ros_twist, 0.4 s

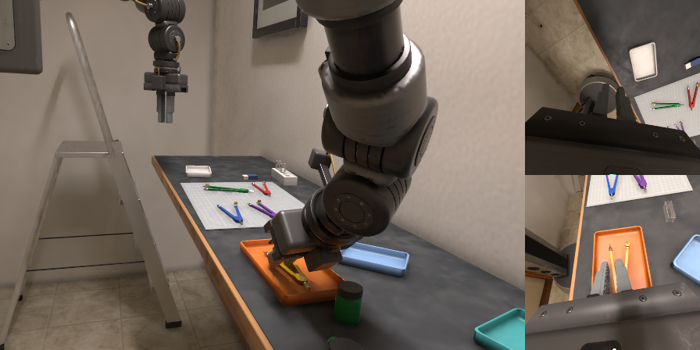R 417 -328 21, 3 75 -67, 100 -4 1, 13. L 450 340 153, 0 -1 -100, 64 -77 0, 14. Base. Camera 105 -786 257, 50 84 -21, 87 -50 6

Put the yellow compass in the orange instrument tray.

right_twist: {linear: {x: -0.002, y: -0.012, z: 0.132}, angular: {x: 0.00, y: 0.00, z: 0.00}}
right_gripper: {position: 0.013}
left_twist: {linear: {x: 0.000, y: 0.000, z: 0.000}, angular: {x: 0.00, y: 0.00, z: 0.00}}
left_gripper: {position: 0.014}
cmd_vel: {linear: {x: 0.000, y: 0.000}, angular: {z: 0.000}}
